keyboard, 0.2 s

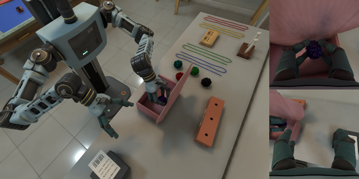R -90 496 164, 68 67 -30, -41 0 -91, 112, tips 19 -66 131, 19 66 131, -19 66 131, -19 -66 131. L 93 593 284, 44 78 -43, -70 0 -72, 18, tips 19 17 131, 19 -18 131, -19 -19 131, -19 19 131. Base. Camera 688, -6 86 51, 100 7 0

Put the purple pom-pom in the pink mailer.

L> f26 x1
